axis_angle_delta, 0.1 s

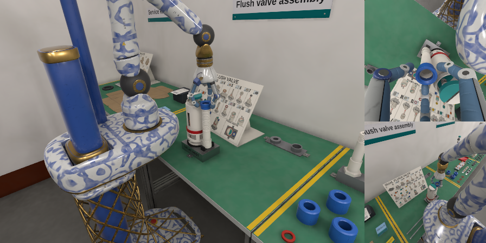R 281 -140 256, 1 0 -100, 1 100 0, 55, tips 0 -35 147, 31 17 146, -31 17 147. Base. Camera -269 -747 593, 51 73 -45, 79 -60 -8

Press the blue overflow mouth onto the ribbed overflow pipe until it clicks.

position: 0.0 0.0 0.5; thumb: 0.0 0.0 0.0; index: 0.0 0.0 0.0; middle: 0.0 0.0 0.0
base: 0.0 0.0 0.0
